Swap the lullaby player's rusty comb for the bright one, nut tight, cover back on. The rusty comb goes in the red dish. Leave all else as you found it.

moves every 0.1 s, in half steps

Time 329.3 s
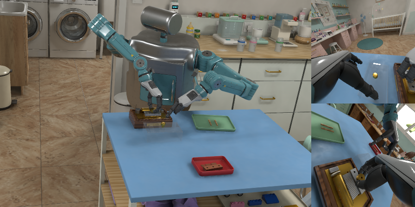C523 R516699700500600501563500422018t515529624i524561625m507564624e443615745 L540687667459586529559501580068t515509624i515397625m506456574e627669716

R497502495498564501500t500515496m499491497e506524481
R498502496498582501500
R496502497500602500500t501516496
R496502497500612500500
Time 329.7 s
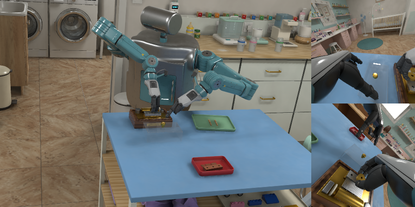C523 R516699700501600500509500400019t515528624i524561625m506563625e450618741 L540687667459587529559501580068t515509624i515397625m506456574e627669716

R496502497500614500500e581530470
R496502497500614500500e567574455
R497502499500606500500e551598454
R496502502501566502500
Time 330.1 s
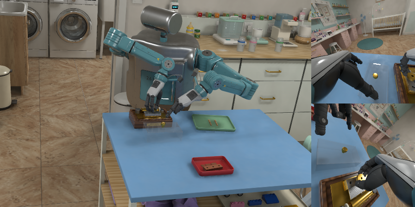C523 R516699699501600499433500426019t515528625i524560625m506563625e464630733 L540687667459587529559501580068t515509624i515397625m506456574e627668716

R496502502501524502500
hold
hold
R498502501501496502500t500512497i499496499m500494498e494510496
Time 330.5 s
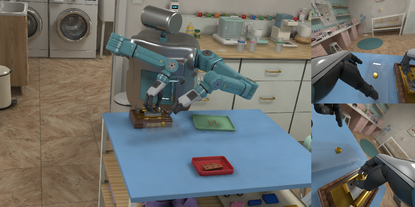C523 R516699699500600499425500433019t516528625i524560625m506563625e466633732 L540687667459586529559501580068t515509624i515397625m506456574e627668716

R498500501500492500500t500504499i500499500m500498499e488516495
R498500501502488499500t500499500i500501500m500501500e487514496
R499500503500476500500t500499500i500501500e476514496
R501502502500442500500t499499500i500502500m500502500e445524496
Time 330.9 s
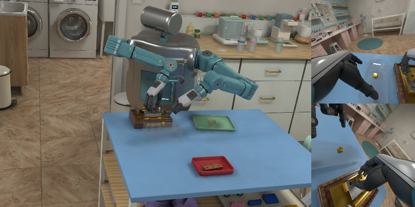C523 R516699699500600499432500427022t517526625i524562625m506564625e463636731 L540687667459587529559501580068t515509624i515397625m506456574e627669716

R500502500502406499500t499498500i500502500m500503500
R500500500500390500500t499496500i500504500m500504500
R501498502500386500500t499496500
R503500501500386500500t500498500m500501500e404514528
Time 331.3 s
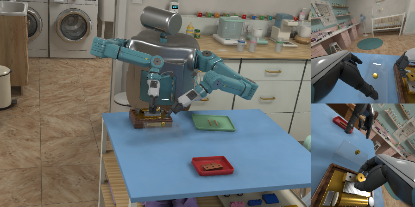C523 R516699699500600500500500400029t516522625i524566625m506568625e444639734 L540687667459586529559501580068t515509624i515397625m506456574e627669716

R501500502500388500500t500501500i500503500m500501500
R501498502500396500500
R500498500501406497500t500502500
R500500500501412497500
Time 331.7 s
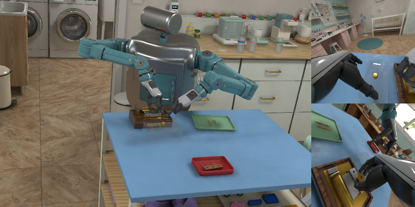C523 R516699700499600500569501427030t516523625i524569625m506569625e430643739 L540687667459586529559501580068t515509624i515397625m506456574e627669716

R500500500501414497500
R502498499502414499500
R502498499500410500500
R500500500500406500500
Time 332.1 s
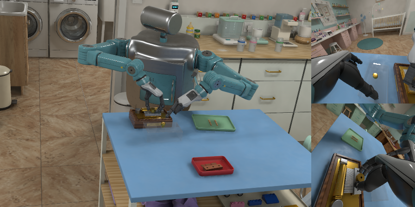C523 R516699700500600501599500483030t516524625i524569625m506569625e431652737 L540687667459587529559501580068t515509624i515397625m506456574e627669716

R498502501500400500500
R500500500500392500500
R500500500500386500500
R501500502498386501500e617488470
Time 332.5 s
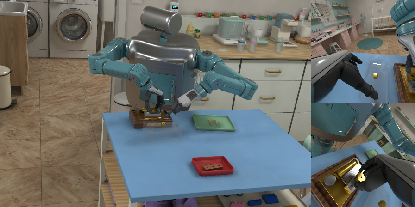C523 R516699700501600501582499557030t516524625i524569625m506569625e447659731 L540687667459587529559501580068t515509624i515397625m506456574e627669716

R501502502499386503500e623464483
R497500499499386503500e629458494
R497498499499408503500
R500498500497452504500
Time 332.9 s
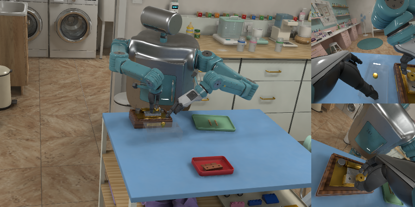C523 R516699700501600501519498598030t516524625i524569625m506569625e471653729 L540687667459587529559501580068t515509624i515397625m506456574e627669716

R499500498497484504500
hold
hold
hold
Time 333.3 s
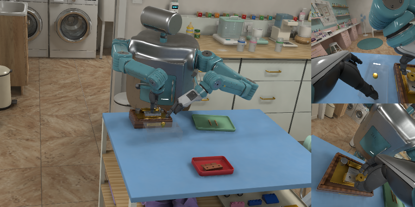C523 R516699700500600501512499599030t516524625i524569625m506569625e474653729 L540687667459587529559501580068t515509624i515397625m506456574e627669716

Rt499507500i500495500m500496501
hold
Rt500504499i500494500m500495500
Rt500501499i500494500m500494500
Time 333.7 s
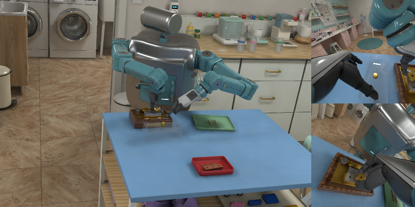C523 R516699700500600500512500599022t515527625i524563626m506564626e474653729 L540687667459586529559501580068t515509624i515397625m506456574e627669716

Ri500494500m500494500
Rt500508498i499498499m500498499
Rt501515496i499497498m500497497
Rt502521494i498494497m500495496
R500500500500522500500t502518495m500493497
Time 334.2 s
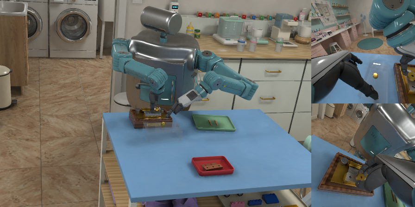C523 R516699700500600500512500599019t515528624i524562625m506563625e474653729 L540687667459586529559501580068t515509624i515397625m506456574e627669716

R501500502500566500500e424500500
R501500502499602498500
R500500500499616498500e370498509
R502500499501618497500
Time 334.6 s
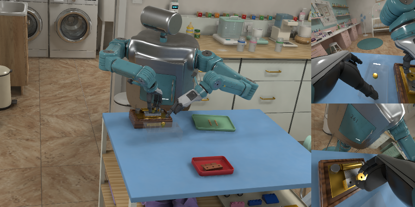C523 R516699700499600499569501573019t515529624i524562625m507563625e453653729 L540687667459586529559501580068t515509624i515397625m506456574e627669716

R502500499501616497500e385478533
R502500499499612498500
R502500499499606498500e431442537
R501500497501598497500
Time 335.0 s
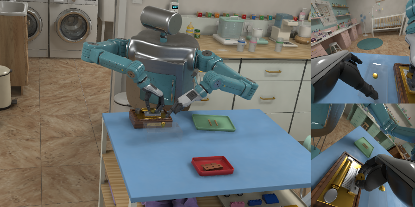C523 R516699700499600500600501499019t515529624i524562625m507563625e434645737 L540687667459586529559501580068t515509624i515397625m506456574e627669716

R501498497501584497500e487414529
R502498499501572497500
R502498499499566498500
R501500497499564498500
